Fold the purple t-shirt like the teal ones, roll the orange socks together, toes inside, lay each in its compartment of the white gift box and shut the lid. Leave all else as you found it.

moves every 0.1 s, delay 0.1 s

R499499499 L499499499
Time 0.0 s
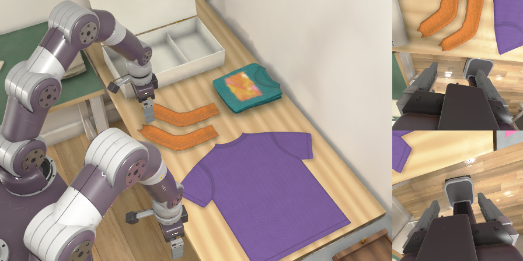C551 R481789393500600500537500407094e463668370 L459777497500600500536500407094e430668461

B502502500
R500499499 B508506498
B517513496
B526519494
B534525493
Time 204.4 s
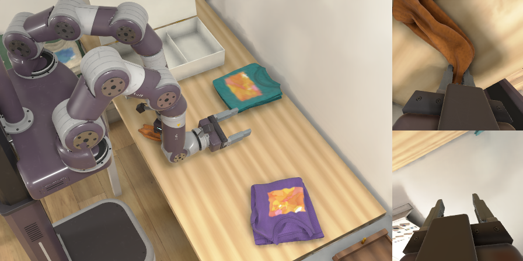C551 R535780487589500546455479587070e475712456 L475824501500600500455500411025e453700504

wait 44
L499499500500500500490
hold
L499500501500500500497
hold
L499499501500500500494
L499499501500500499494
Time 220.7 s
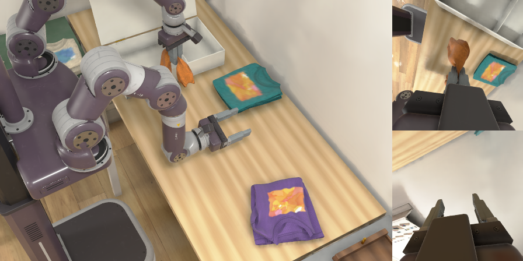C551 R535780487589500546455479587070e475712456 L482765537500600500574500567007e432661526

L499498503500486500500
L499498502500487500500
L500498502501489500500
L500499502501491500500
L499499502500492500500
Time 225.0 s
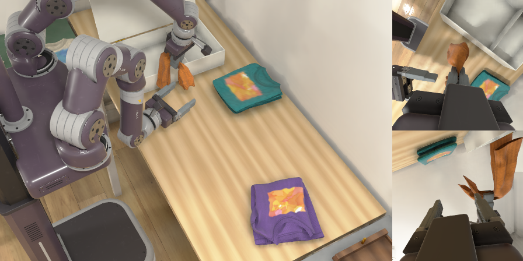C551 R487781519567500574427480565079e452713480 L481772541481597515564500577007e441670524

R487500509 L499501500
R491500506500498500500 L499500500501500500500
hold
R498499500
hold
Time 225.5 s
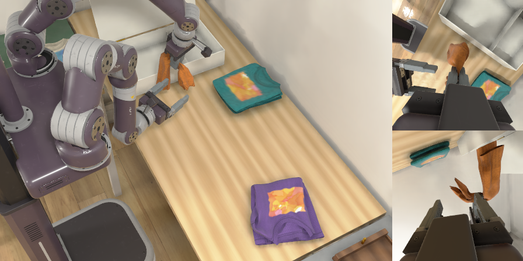C551 R483781522565500576425480564079e446713483 L481773541481597517565500576007e442671523

hold
hold
hold
R500499499 L499499499
L500499498
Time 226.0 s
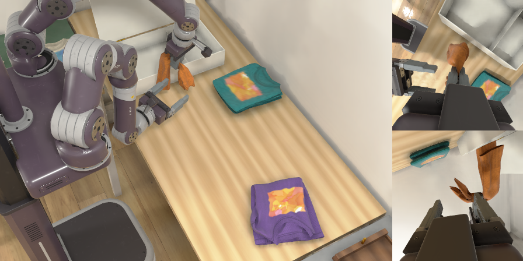C551 R483781522565500576425480564079e446713483 L481773541481597517565500576007e442671523

hold
R499500499
hold
hold
hold
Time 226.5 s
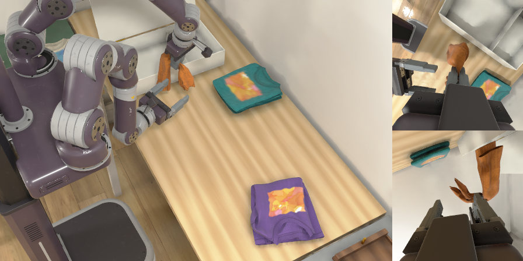C551 R483781522565500576425480564079e446713482 L481773541481597517565500576007e442671523

hold
hold
hold
hold
hold
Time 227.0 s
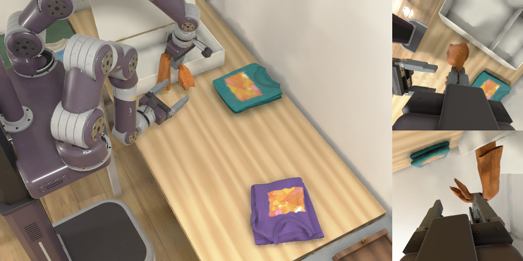C551 R483781522565500576425480564079e446713482 L481773541481597517565500576007e442671523

hold
hold
hold
hold
hold
R500500500
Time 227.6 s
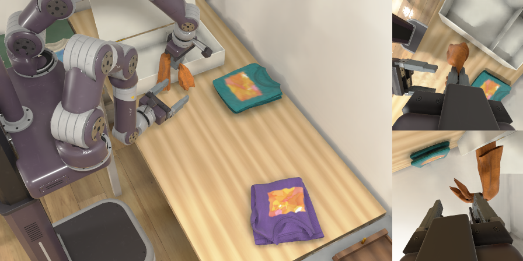C551 R483781522565500576425480564079e446713482 L481773541481597517565500576007e442671523

R501500501500500500497
R502501503
R503502504500500500496
R504503504
R505503505
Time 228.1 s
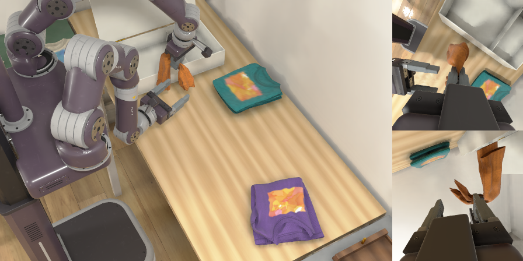C551 R484782524565500576425480564073e447714483 L481773541481597517565500576007e442671523

R505502506
R505501506
R504501505
R504500505500500500497
R505500507
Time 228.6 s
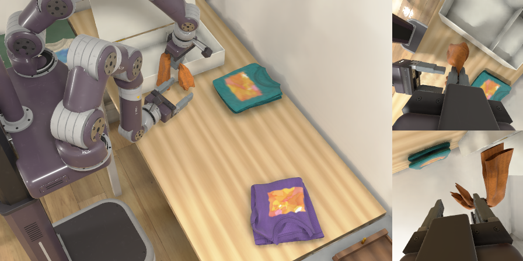C551 R487784527565500576425480564073e449716483 L481773541481597517565500576007e442671523

R506500508
R507500507
R507499507
R506499507
R505500507
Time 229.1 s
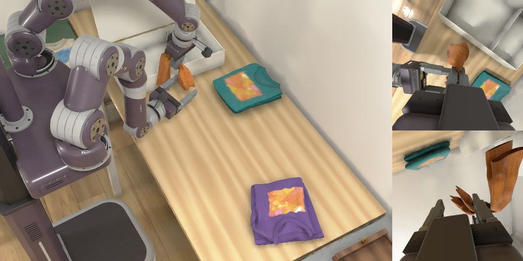C551 R491784531565500576425480564070e451716484 L481773541481597517565500576007e442671523

R504500506
R504499505
R503499503
R501499502
R500499501
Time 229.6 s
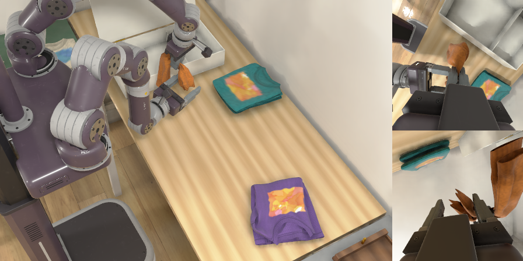C551 R493784534565500576425480564070e453716484 L481773541481597517565500576007e442671523

hold
hold
hold
R499499500500500500495
R498498500500500500490
hold
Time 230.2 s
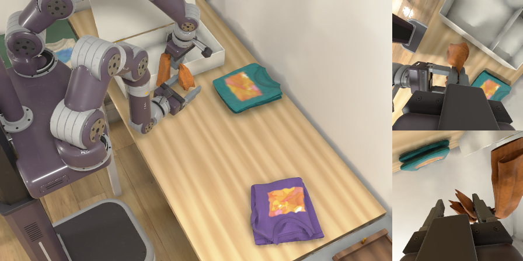C551 R493784535565500576425480564060e453716484 L481773541481597517565500576007e442671523

R498498500500500500496
R498498501
R498497501500500499495
R498498501
R498498501500500500495
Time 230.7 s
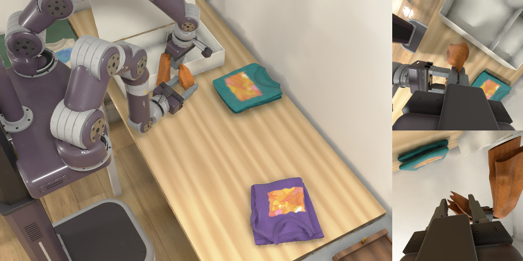C551 R493783535565500576425481564051e452715485 L481773541481597517565500576007e442671523

R497498501
R497498500500500500495
R498499500
R498499501500500500496
R498500501
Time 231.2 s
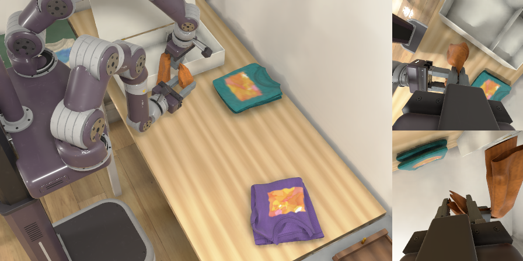C551 R492783536565500576425481564041e451715485 L481773541481597517565500576007e442671523

R498500501500500500495
R498500501
R497501501500500500495
R497501501
R497501501500500500495
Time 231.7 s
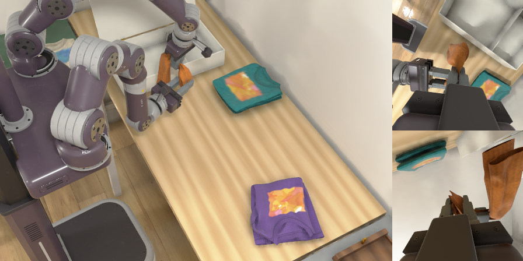C551 R491783536565500576425481564027e450716486 L481773541481597517565500576007e442671523

hold
R498500500500500500496
R498500501
R497500501500500500495
hold
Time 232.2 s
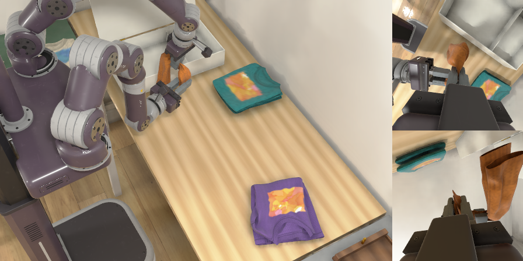C551 R490784537565500576425481564018e450716486 L481773541481597517565500576007e442671523

R498500501
hold
R499499500500500500487
hold
hold
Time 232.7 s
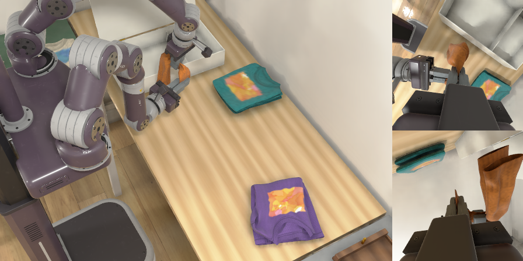C551 R490784538565500576426481564007e449716487 L481773541481597517565500576007e442671523

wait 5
R500498499501500501500
R500497498502500502500
R501495497504500504500
R502493497506500506500
R503491497507500508500
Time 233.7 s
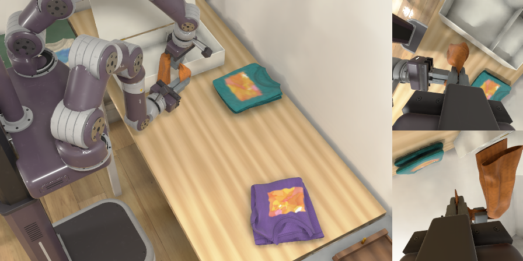C551 R490783537565500576426475563007e449715486 L481773541481597517565500576007e442671523

R503490496508500509500
R503490496509500510500
R503490496509501510500
R504489496509501510500
R504490496509500510500
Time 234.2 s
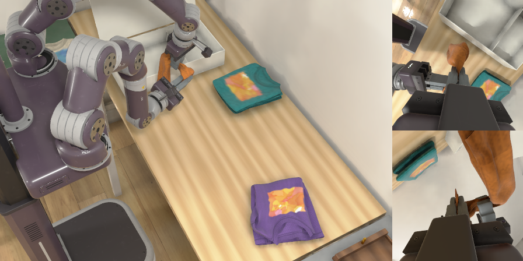C551 R492778535565500576433453558007e451711484 L481773540481597517565500576007e442671523

R503490496508500509500
R503492496507500507500
R502494497505501505500
R502495498504501503500
hold
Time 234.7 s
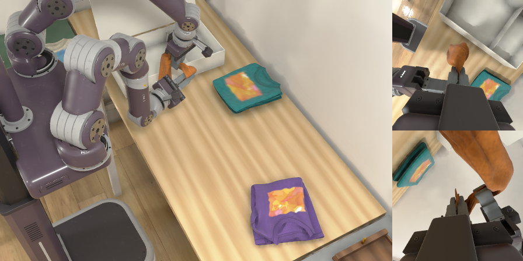C551 R494775534565500576440439551007e452707482 L482773540481597517565500576007e442671523

R500498498501500501500
hold
hold
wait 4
L496502502500500501507
L496503502500500500500
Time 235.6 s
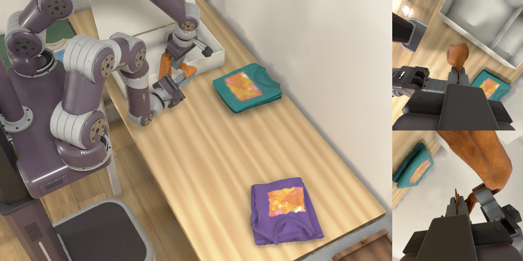C551 R494774534565500576441437551007e452706482 L482773540481597516565500576007e442671523

L496503502499500499511
L497500501
L497500501499500499511
L497499500499500498500
L497498501499500498513
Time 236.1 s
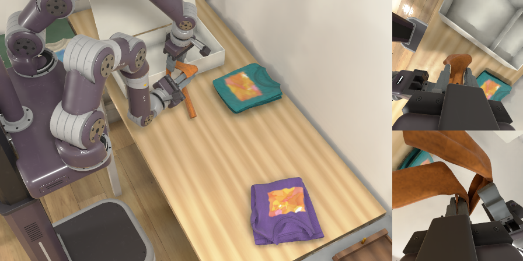C551 R494774534565500576441437551007e452707482 L481774541483597515565500576036e441671524

L497496501499500498500
L497496501498500498506
L497495502498500498500
L496495502498500498500
L496494502498500498500
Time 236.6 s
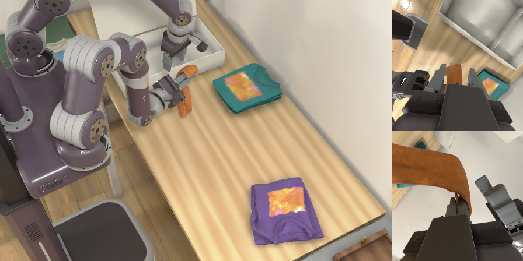C551 R494774534565500576441437551007e452707482 L479772542487598512565500576055e439668526

L496492503498500498500
L496489505498500497500
L494488506498500497500
L494486506497500497500
L494485506497500497500
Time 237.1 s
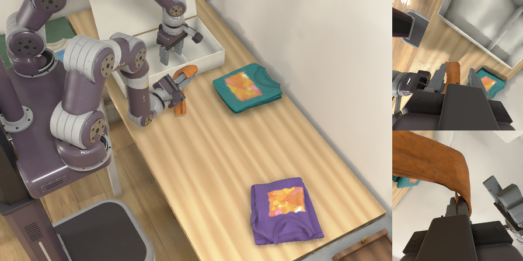C551 R494774534565500576441437551007e452707482 L477767545492599507565500576055e433662528

L495484507497500497500
L494484506497500497500
L494485506498500497500
L495485506498500497500
L495487505498500498500
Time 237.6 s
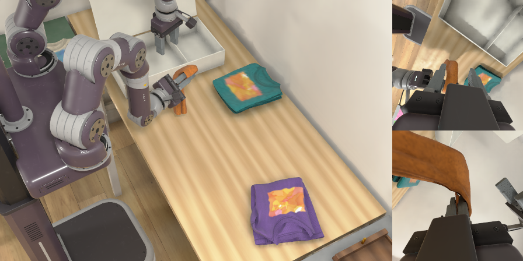C551 R494774534565500576441437551007e452707482 L475760549498600503565499576055e427658530

L496489504498500499500
L498492503499500499500
L499495501
L499497500
hold
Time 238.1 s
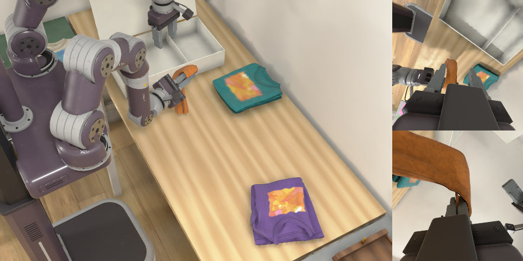C551 R494774534565500576441437551007e452707482 L473756551500600500565500576055e423655531

hold
hold
hold
hold
hold
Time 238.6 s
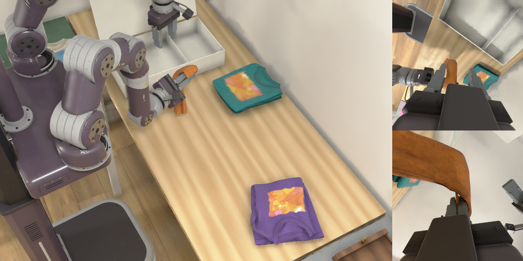C551 R494774534565500576441437551007e452707482 L474756551500600500565500576055e423655531

hold
hold
hold
hold
hold
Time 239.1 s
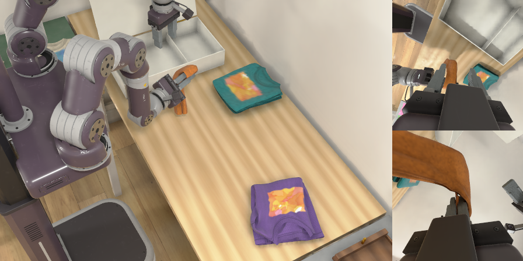C551 R494774534565500576441437551007e452707482 L474756551500600500565500576055e423655531

hold
hold
hold
hold
hold
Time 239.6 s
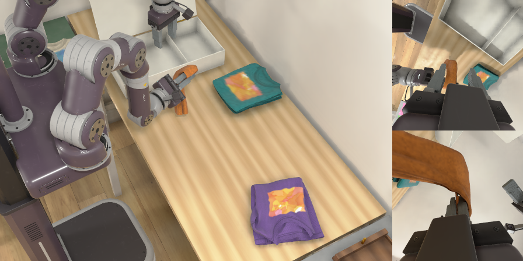C551 R494774534565500576441437551007e452707482 L474756551500600500565500576055e423655531

hold
hold
hold
hold
hold
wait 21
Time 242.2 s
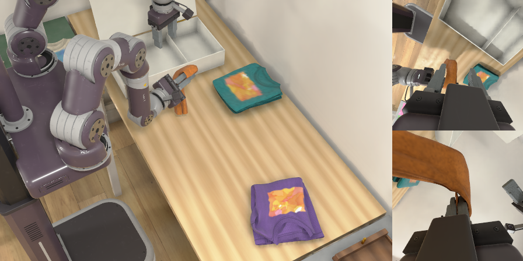C551 R494774534565500576441437551007e452707482 L474756551500600500565500576055e423655531

hold
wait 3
R500499499502500502500
R500499499503500504500
R499498499505500506500
R499498500507500508500
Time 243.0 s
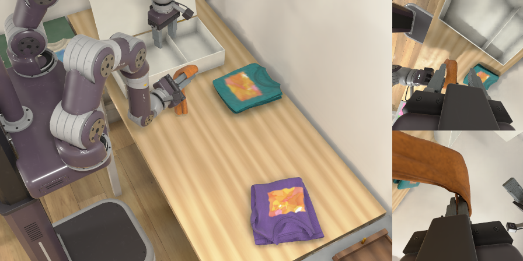C551 R494774534565500576444433549007e452706482 L474756551500600500565500576055e423655531

R499498500508501509500
R499498500508501510500
R499498499508500510500
R499499499508500510500
R500499499509500511500
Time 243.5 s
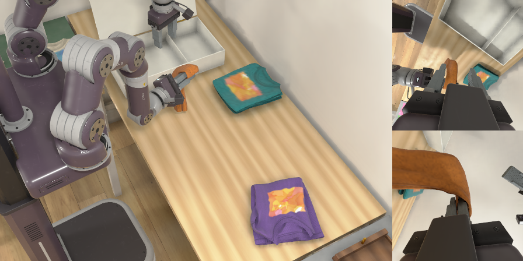C551 R494774534565501576455420539007e452706482 L473756551500600500565500576055e423655531

R499498500509500511500
R499498500510501511500
R499498500510501512500
R499498500510500513500
R499498499510500513500
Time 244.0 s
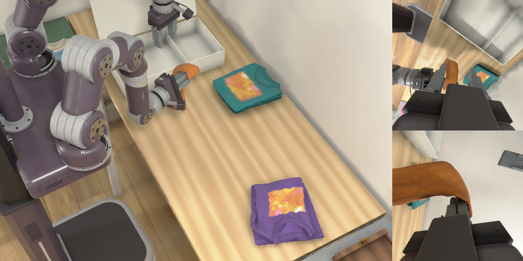C551 R494774534566501575474407524007e451705482 L474756551500600500565500576055e423655531

R500498499511501513500 L499499499
R500498500511501513500
R499498500511501514500
R499498499512501514500
R499498499512501514500
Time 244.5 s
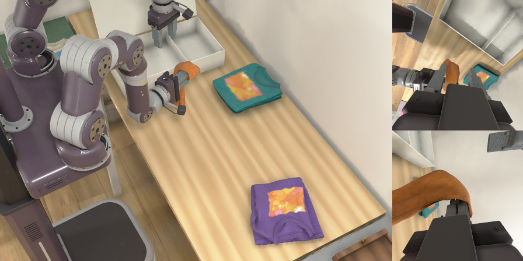C551 R494773535566503575498400505007e451704481 L473756551500600500565500576055e423655531

R499498500512500514500
R499498500512500514500
R499498500512501514500
R499498500512501515500
R499498500511501514500
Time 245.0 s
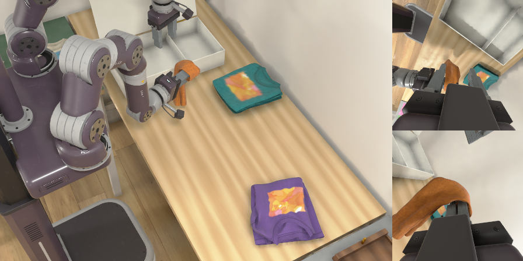C551 R494772535566503575524404483007e451703481 L473756551500600500565500576055e423655531

R500499499512501514500
R500498499512501514500
R499498499512501514500
R499498500511501514500
R499498500511501513500
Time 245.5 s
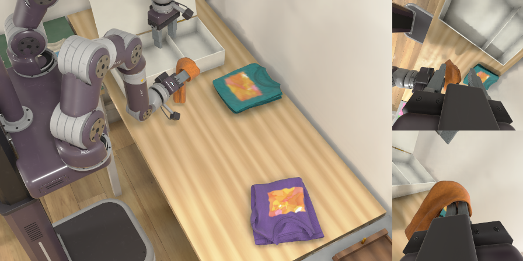C551 R494772535566505575549422462007e450702480 L473756551500600500565500576055e423655531

R499498500511501513500
R499498499510501512500
R499498499510501512500
R499498500510501511500
R500498500509501511500
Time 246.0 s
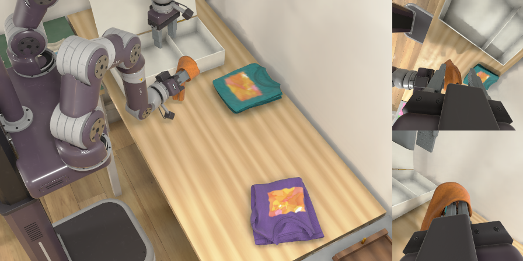C551 R494771535566506575563441449007e450701480 L473756551500600500565500576055e423655531

R500498500509501511500
R499498499509501510500
R499499499508501510500
R499499499508501510500
R499499500508501510500
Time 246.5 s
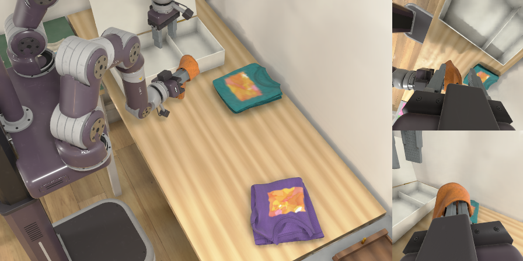C551 R494771535566506575571463440007e449700480 L473756551500600500565500576055e423655531

R499498500508501509500
R499498500506501507500
R499498499504500505500
R499499499503500502500
hold
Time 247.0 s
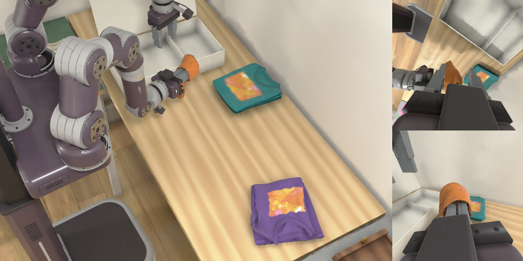C551 R493771535566507575574482436007e449699479 L473756551500600500565500576055e423655531

hold
hold
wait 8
L500501502501501499500
L504504508503506497500
L508508516506514496500
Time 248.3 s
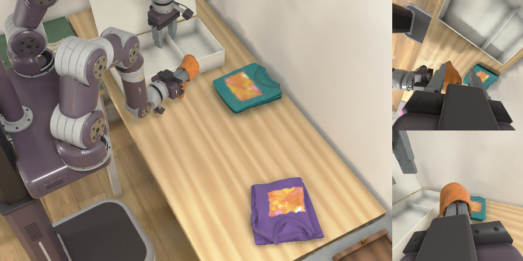C551 R493771535566506575574483435007e449700479 L474756551501600501566498575055e423655531

L513512524510522494500
L519515531514530492500
L525516534518539491500
L530516533521546491500
L535516528523553490500
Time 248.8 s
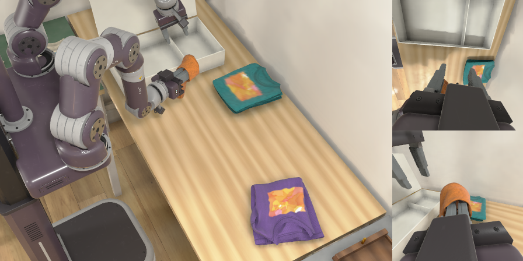C551 R493771535566507575574483435007e449700479 L484764567519596519593476528055e427659535

L539516518525560489500
L540516505527565489500
L538514491529569487500
L533511481529570483500
L523508478530568479500
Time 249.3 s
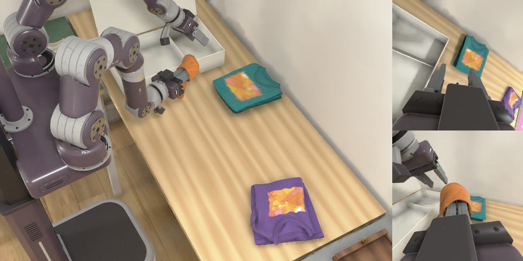C551 R493771535566507575574483435007e449700479 L504773571561578515553475419055e433670542

L511505481530563475500
L499501486530556471500
L487497488528549469500
L476494488526544466500
L468493487523538465500
